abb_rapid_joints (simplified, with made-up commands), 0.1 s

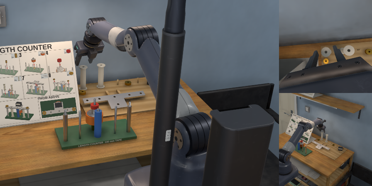R joints -10 66 29 1 54 -2, 816 136 1000, 50 10 -86, 20 -98 0, 52. Torso joints 526. Base. Camera -951 588 1805, 82 -33 -46, -35 -94 6
MoveAbsJ [-9.9,66.2,29.3,1.2,53.6,-2.3], v10, fine, tool0;
g_MoveTo 51.6;
Set_torso [525.5];
Set_base [0.0,0.0,0.0];

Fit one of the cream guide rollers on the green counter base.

MoveAbsJ [-9.9,66.9,30.7,1.5,51.7,-3.0], v150, fine, tool0;
Set_base [0.0,0.1,0.0];
